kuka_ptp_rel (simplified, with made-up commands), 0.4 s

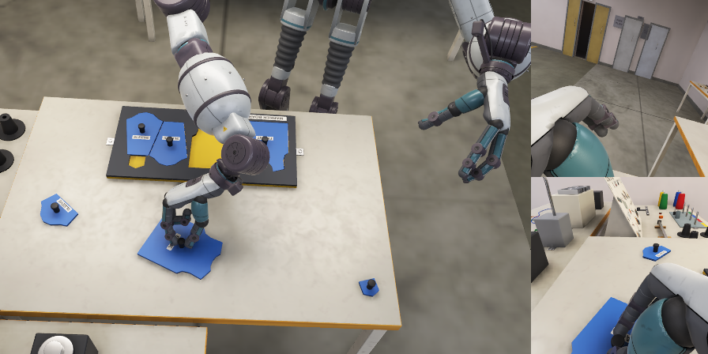R joints 80 7 -82 57 17 -84 145, 927 -3 31, 51 12 -85, 23 -97 0, 4, tips 22 40 153, 24 74 154, 9 54 82. L joints 20 39 22 125 39 -72 66, 650 457 316, 57 -48 -67, -71 -70 -10, 119, tips 21 13 152, 30 -130 154, 6 -130 154. Torso joints 523. Camera 1408 330 1089, -56 -18 -81, -39 92 7

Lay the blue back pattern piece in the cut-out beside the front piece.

R: PTP_REL {A1 2.14, A2 8.34, A3 -1.48, A4 14.42, A5 2.17, A6 2.03, A7 -5.86}
R: GRIP(0.0)
R: SET_index({index_x 0.1, index_y 1.0, index_z 0.8})
R: SET_middle({middle_x 0.1, middle_y 1.1, middle_z -2.2})
L: PTP_REL {A1 0.00, A2 -0.01, A3 -0.03, A4 0.05, A5 -0.05, A6 -0.03, A7 0.03}
